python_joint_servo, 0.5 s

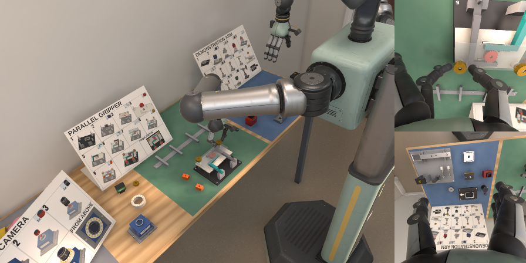R joints 138 37 -123 122 -69 31 79, 447 -188 343, 0 0 -100, 0 100 0, 126, tips 0 -75 145, 23 74 147, 0 74 147, -23 74 147. L joints 87 47 -107 110 -73 -9 61, 460 241 81, -1 1 -100, 2 100 1, 31, tips 0 25 145, 23 -103 129, 0 -24 147, -23 -102 129. Torso joints 772. Base. Camera -267 995 1098, 56 -49 -67, -71 -69 -9
right.servo_j([2.412, 0.646, -2.149, 2.126, -1.209, 0.535, 1.384])
right.gripper.move(0.126)
right.move_thumb(0.000, -0.075, 0.145)
right.move_index(0.023, 0.074, 0.147)
right.move_middle(0.000, 0.074, 0.147)
right.move_ring(-0.023, 0.074, 0.147)
left.servo_j([1.512, 0.825, -1.872, 1.917, -1.267, -0.150, 1.056])
left.gripper.move(0.031)
left.move_thumb(0.000, 0.025, 0.145)
left.move_index(0.023, -0.103, 0.129)
left.move_middle(0.000, -0.024, 0.147)
left.move_ring(-0.023, -0.102, 0.129)
torso.move(0.772)
base.move(0.000, 0.000, 0.000)

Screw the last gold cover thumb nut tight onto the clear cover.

right.servo_j([2.416, 0.646, -2.148, 2.124, -1.212, 0.541, 1.383])
left.servo_j([1.505, 0.829, -1.860, 1.924, -1.276, -0.158, 2.215])
left.gripper.move(0.023)
left.move_thumb(0.000, 0.021, 0.145)
left.move_middle(0.000, -0.019, 0.147)
torso.move(0.769)
